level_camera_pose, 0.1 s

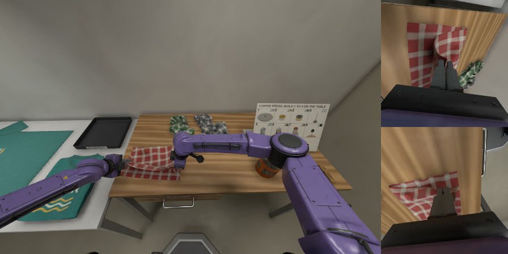R -61 601 318, -17 98 5, -7 4 -100, 2. L -328 599 339, 18 77 61, 6 -63 78, 6. Base. Head 0 45. Camera 1543, 0 71 71, 100 0 0
R485650329483598505493504400002 L418650335518577561506437578006 B500500500 E500500

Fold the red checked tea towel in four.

R485652324483599502493501400001 L419651332519576562506436577000 E501500
